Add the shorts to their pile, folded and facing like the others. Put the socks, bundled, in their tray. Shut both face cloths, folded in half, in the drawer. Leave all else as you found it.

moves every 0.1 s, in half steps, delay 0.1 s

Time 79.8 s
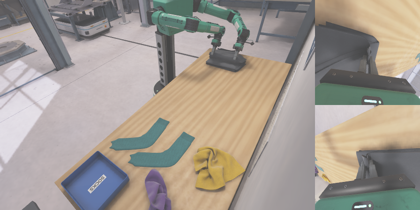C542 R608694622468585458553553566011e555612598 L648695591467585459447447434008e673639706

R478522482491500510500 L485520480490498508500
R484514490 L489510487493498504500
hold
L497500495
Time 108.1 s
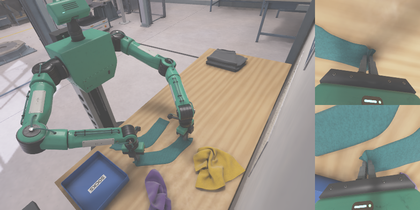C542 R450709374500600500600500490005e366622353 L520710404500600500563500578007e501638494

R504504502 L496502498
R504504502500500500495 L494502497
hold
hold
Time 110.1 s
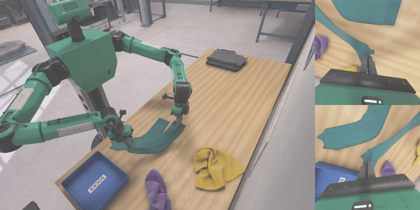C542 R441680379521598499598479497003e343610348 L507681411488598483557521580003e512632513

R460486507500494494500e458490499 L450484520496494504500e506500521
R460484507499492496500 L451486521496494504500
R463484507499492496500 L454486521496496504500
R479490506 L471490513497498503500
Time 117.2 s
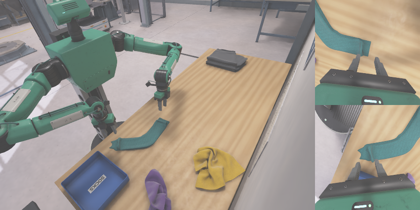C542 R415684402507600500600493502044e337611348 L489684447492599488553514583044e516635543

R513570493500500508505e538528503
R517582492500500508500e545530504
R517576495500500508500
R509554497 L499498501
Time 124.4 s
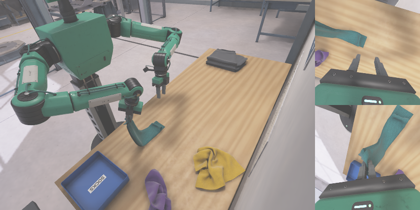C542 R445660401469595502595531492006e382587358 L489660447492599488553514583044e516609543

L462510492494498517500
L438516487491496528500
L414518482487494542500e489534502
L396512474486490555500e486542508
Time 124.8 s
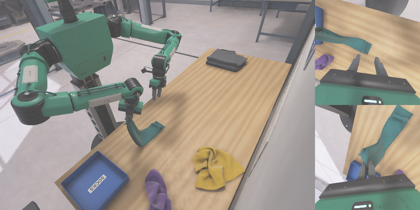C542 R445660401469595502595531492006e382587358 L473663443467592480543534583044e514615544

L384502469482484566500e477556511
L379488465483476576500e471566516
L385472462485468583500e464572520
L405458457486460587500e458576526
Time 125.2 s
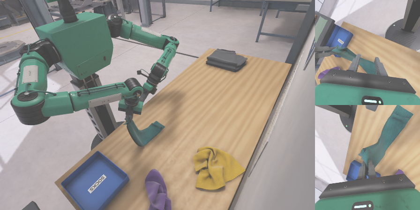C542 R445660401469595502595531492006e382587358 L451661436432564463506555583044e508629547

L432450454491452590500e454574530
L462452453498446592500e451572532
L494464456504442589500e445570535
L523480460510442584500e442566538
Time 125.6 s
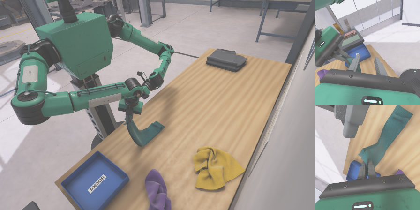C542 R445660401469595502595531492006e382587358 L442652426428514432440537571044e498644554

L543500467516442578500e441558536
L553522478520444571500e444552536
L554540488522450564500e447544534
L550548497522458556500e452536528
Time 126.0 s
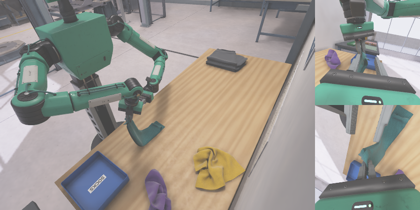C542 R445660401469595502595531492006e382587358 L453656420460495409410486540044e487654562

L539550504520466544500e460528524
L528544507517474533500
L518530505512482522500
L508514503505490509500
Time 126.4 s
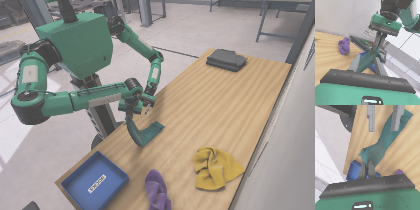C542 R445660401469595502595531492006e382587358 L460665421480499402411458519044e480659567

hold
L499498501500500500500
hold
hold
R511500506501504504500 L499498501500500500505
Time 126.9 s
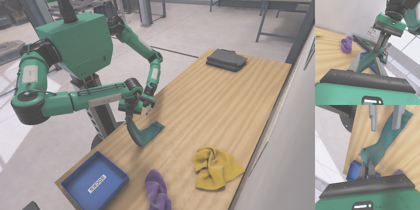C542 R445660401469595502595531492006e382587358 L460666421481500402411457517044e479659567

R524502511501506507500 L499498501500500500511
R528504512501508507500
R528504512501508507500 L499498501500500500505
R528504512501506507500
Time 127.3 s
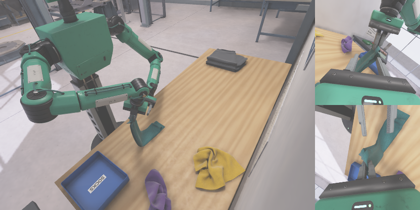C542 R452661403464593505592536487006e389589362 L461666421481500402412457517060e479659567

R527502511501506507500 L497498500500500500506
R528502509501506507500
R527502511501506507500
R515502508
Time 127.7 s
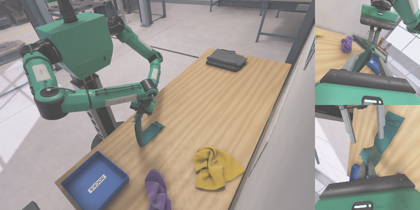C542 R459662406458591508589542484006e397591367 L460666421481500402412456517066e479659567

R503500503500502500500
R497498500
hold
hold
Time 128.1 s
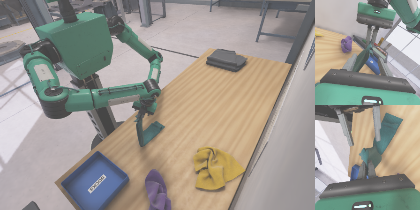C542 R459662406459591508589542483006e397591367 L460666421481500402412456517066e479659567

hold
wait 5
L494498481
L490498463
L489500456
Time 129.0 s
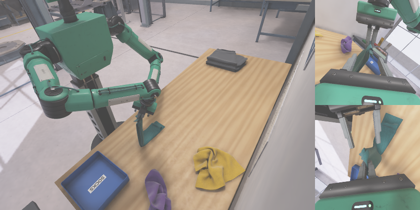C542 R459662406459591508589542483006e397591367 L460666417481500402412457517066e480660563

L489498456
L489498456
L490498457
L491498459
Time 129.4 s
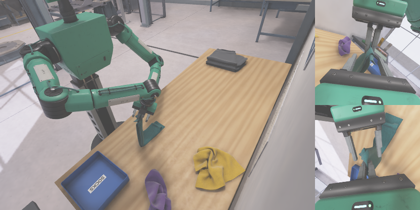C542 R459662406459591508589542483006e397591367 L458666407481500402411457517066e480661553

L490498460
L492498477
hold
L497498503
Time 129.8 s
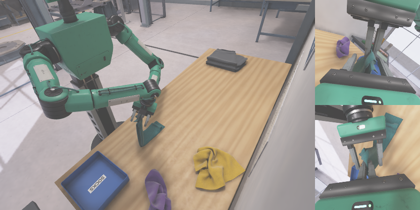C542 R459662406459591508589542483006e397591367 L457666402481500402411457517066e480662547

hold
L499498501500500500486
hold
hold
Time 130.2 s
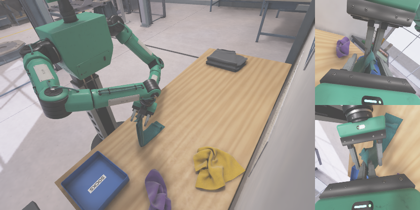C542 R459662406459591508589542483006e397591367 L457666402481500402412457517052e481661547

hold
L499498501500500500487
hold
L500496500499500499490
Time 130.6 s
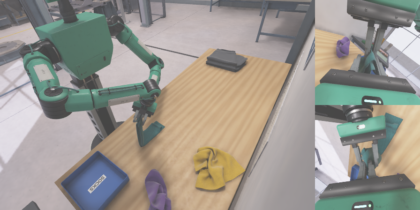C542 R459662406459591508589542483006e397591367 L457666402481500402412457517030e481661547

L500496500499500499490
L497496500500500500497
hold
L499498501
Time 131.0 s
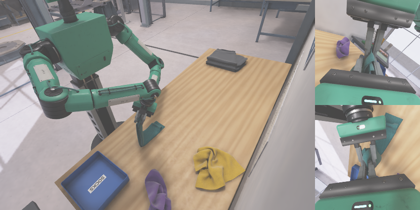C542 R459662406459591508589542483006e397591367 L457666401481500402411457517026e481661547

hold
L499498501500500500490
L499498501500500500490
L499498501500500500496
hold
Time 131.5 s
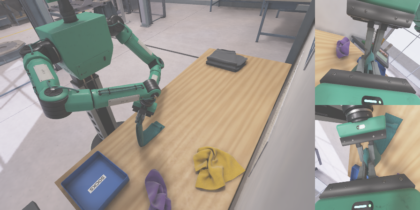C542 R459662406459591508589542483006e397591367 L457666402481500402411457517013e481661547

L499498501501500499494
L500496500501500499494
hold
hold
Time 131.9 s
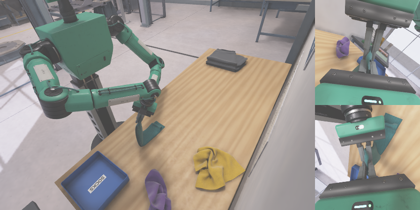C542 R459662406459591508589542483006e397591367 L457665402481500402411457517007e482661547

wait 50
R496498501501500501507
hold
hold
R496500501
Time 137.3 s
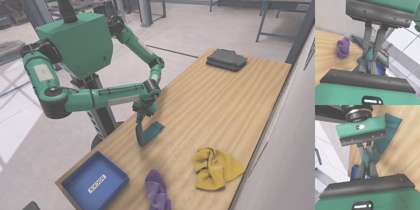C542 R459662406459591509589542483013e397591367 L457666402481501402411457517007e482661547

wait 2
R499496501499500501513
R500492500
R504484499499500499510
R510472499
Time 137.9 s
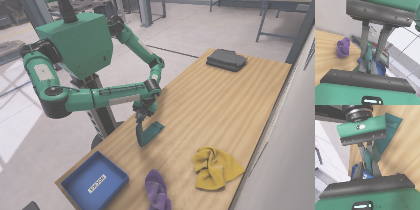C542 R460660406458591508589542483033e398590368 L457665401481500402411457517007e482660547

R511462495500500500507
R507458488
R499458473500500494507
R489462456498500486500
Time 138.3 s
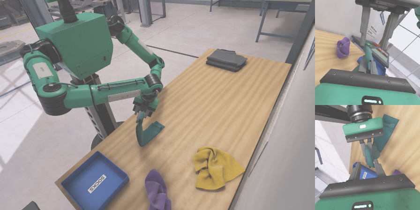C542 R462652402460591508590541483047e397586367 L457665402481500402411457517007e482660547

R476464440495500480508
R468466431495500477500e428472458
R467466427495500477507e423476459
R467468427496500479500e419482463
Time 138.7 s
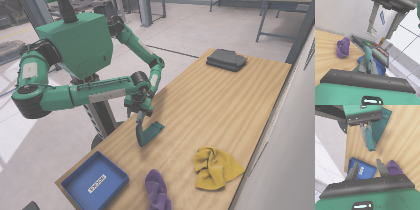C542 R456645387475597505595525482062e381580357 L457665401481501402411457517007e482660547

R467468427496500479508e418484468
R467468427495500477500e416488472
R475472444495500483500
R487486474
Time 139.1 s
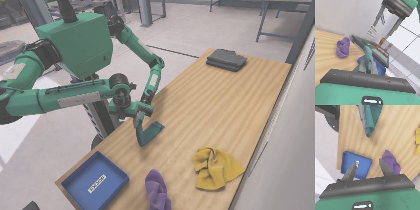C542 R449638372491600502598509481070e363577351 L457665401481501402411457517007e482660547

hold
R501500504500500500500
hold
hold
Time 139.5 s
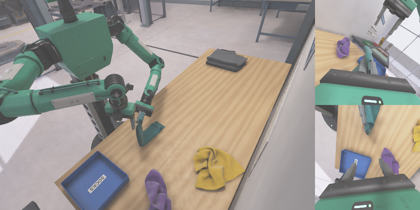C542 R449638372492600502598509481070e363577351 L457665401481501402411457517007e482660547

hold
hold
hold
L503496503495500474500
L507494504492502450500
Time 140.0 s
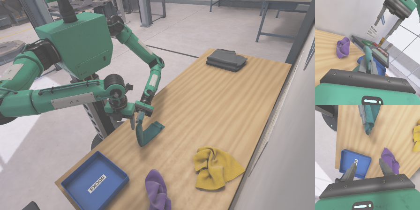C542 R449638372492600502598509481070e363577351 L457665401481501402410459517007e482660547

L508494506491502443500
L508494506491502443500
L507492504491502443500
L507492504489504442500
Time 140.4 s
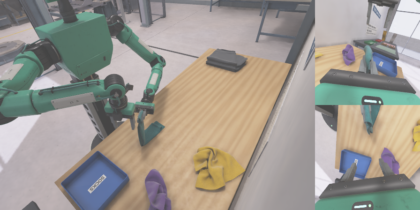C542 R449638372492600502598509481070e363577351 L459664402480502402402502520007e486657547

L508494506491504440500
L510494505491502443500
L510494505491502443500
R499498501 L508494506491504443500
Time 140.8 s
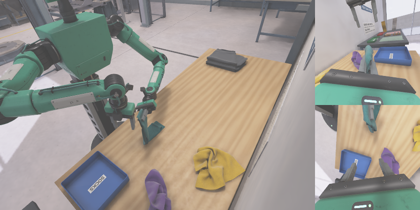C542 R449638372492600502598509481070e363577351 L461663403479504402414546520007e490653548

L511492506491504443500
L508494506491504443500
L510492505489504442500
L511494506489504444500
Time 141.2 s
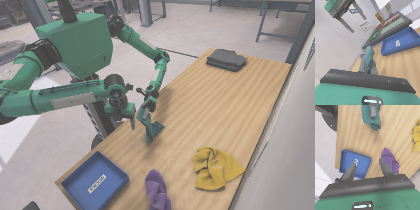C542 R449638372492600502598509481070e363577351 L464662404478506403447583517007e494649548

L510494507489504444500
L510492507489504442500
L510492505491504443500
L510494505489504444500e493508504
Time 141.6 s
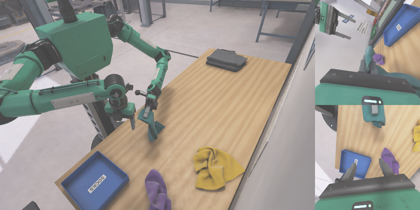C542 R449638372492600502598509481070e363577351 L467661405477507403483598511007e497646549

L511492506489506444500e481522509
L511494509491506443500e490512507
L512490507489504442500e498502504
L510492507491504443500e491508505
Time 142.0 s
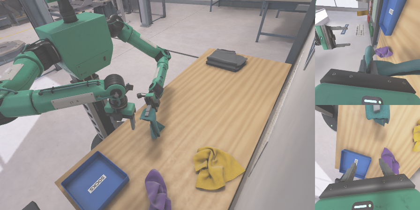C542 R449638372492600502598509481070e363577351 L470660406477510403532595502007e495648551

L510492507489506444500e493506504
L510494507489506444500e503496503
L514492506489506444500e507492502
L511492506491506443500
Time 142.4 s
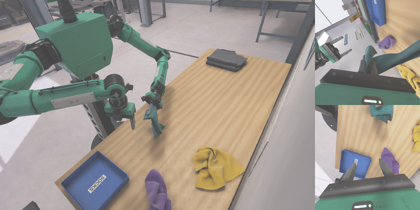C542 R449638372492600502598509481070e363577351 L473660407477511403565576493007e495648553

L511492506491506443500
L512492507489506444500
L511492509489506444500
L511490509491506443500
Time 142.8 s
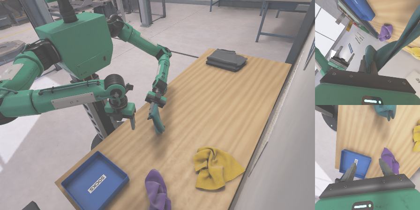C542 R449638372492600502598509481070e363577351 L476658408477513404590541485007e497645554

L512490507491508443500e508490503
L511492509490508449500
L505494506494504467500
hold
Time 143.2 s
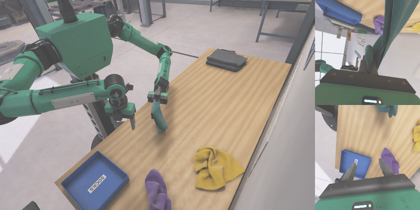C542 R449638372492600502598509481070e363577351 L479657410478515404597502478007e498643555

hold
hold
hold
hold
